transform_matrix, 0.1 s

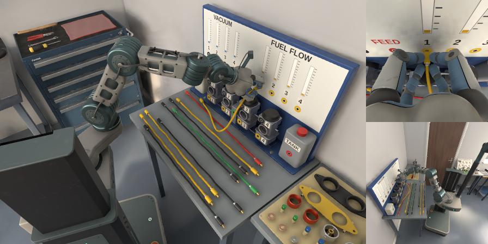R 100 -720 215, 24 -73 -64, -81 21 -54, 20, tips 0 -20 158, 20 0 158, 0 19 158, -19 0 158. Base. Camera -591 -282 800, 70 -14 -70, -26 -96 -7
matrix: -0.530 -0.814 0.237 0.100 -0.649 0.209 -0.732 -0.720 0.546 -0.542 -0.639 0.215; gripper: 0.020; thumb: 0.000 -0.020 0.158; index: 0.020 0.000 0.158; middle: 0.000 0.019 0.158; ring: -0.019 0.000 0.158
base: 0.000 0.000 0.000

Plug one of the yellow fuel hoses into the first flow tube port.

matrix: -0.530 -0.814 0.237 0.100 -0.649 0.209 -0.732 -0.720 0.546 -0.541 -0.639 0.215; gripper: 0.010; thumb: 0.000 -0.014 0.158; index: 0.014 0.000 0.158; middle: 0.000 0.014 0.158; ring: -0.014 0.000 0.158
